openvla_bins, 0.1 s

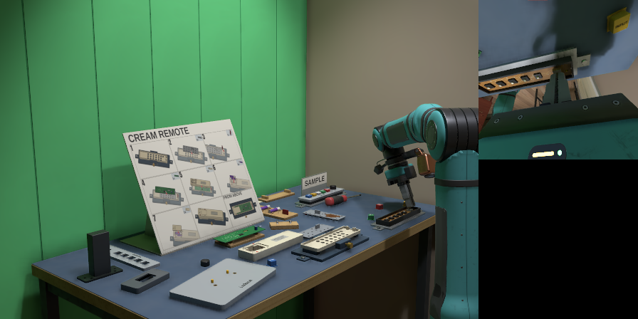R 543 141 1828, 29 95 -9, 67 -14 73, 3. Camera 514, -1 -98 -18

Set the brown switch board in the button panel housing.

128 129 128 128 128 128 37
